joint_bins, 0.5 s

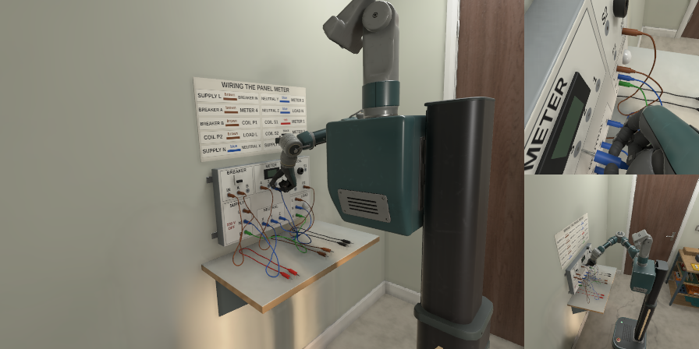R joints 109 48 -113 113 -109 76 -2, 577 -153 238, 54 43 -72, -2 -85 -52, 1, tips 16 35 106, 19 56 108, 6 45 62, -10 43 55, -22 42 51. Torso joints 720. Base. Camera -235 580 474, 76 -63 -15, -64 -76 -6

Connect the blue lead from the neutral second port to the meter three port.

127 126 128 122 126 126 127 1 128 128 128 128 128 128 128 128 128 128 128 128 128 128 128 128 128 128 128
